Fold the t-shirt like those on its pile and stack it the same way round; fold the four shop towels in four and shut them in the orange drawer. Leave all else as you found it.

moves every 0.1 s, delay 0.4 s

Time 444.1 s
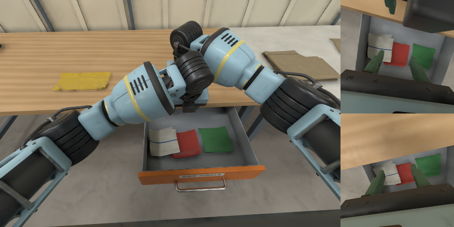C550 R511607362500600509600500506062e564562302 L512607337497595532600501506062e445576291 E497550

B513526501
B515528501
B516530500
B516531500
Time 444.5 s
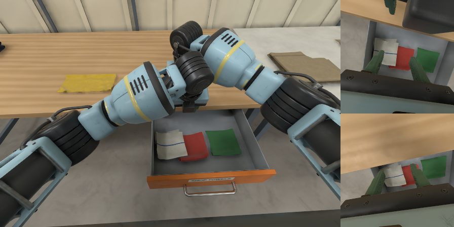C550 R511607362499600509600500506062e565562302 L512607337497595532600501506062e445576291 E497550

B517533500
B518535500
B518536500
B519537501
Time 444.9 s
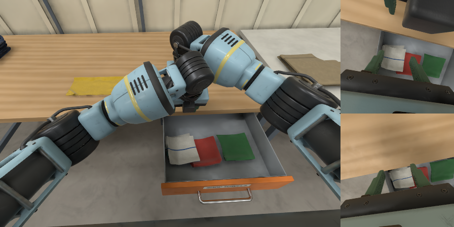C550 R511607362499600509600500507062e565562302 L512607337497595532600501506062e445576291 E497550

B519538501
B520538500
B520539500
B520539500
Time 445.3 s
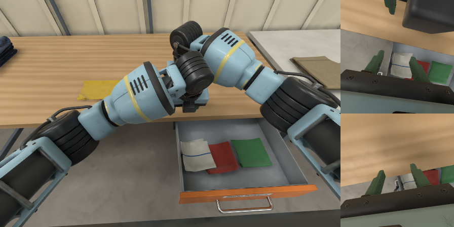C550 R511607362500600509600500507062e565562302 L512607337497595532600501506062e445576291 E497550

B520539500
B520539500
B520539501
B519538501
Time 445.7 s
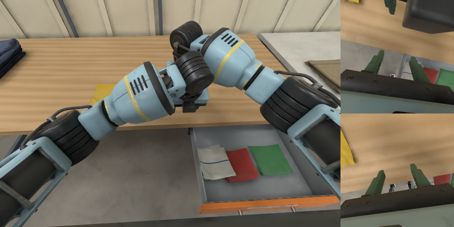C550 R511607362499600509600500506062e565562302 L512607337497595532600501506062e445576291 E497550

B519537500
B519536500
B518535500
B517534500
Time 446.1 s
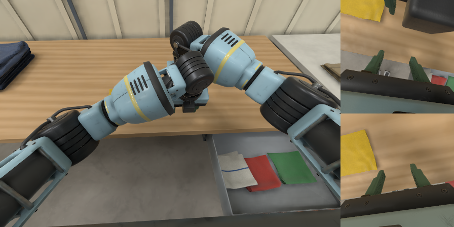C550 R511607362500600509600500506062e565562302 L512607337497595532600501506062e445576291 E497550

B517532500
B516531500
B515529501
B513526501
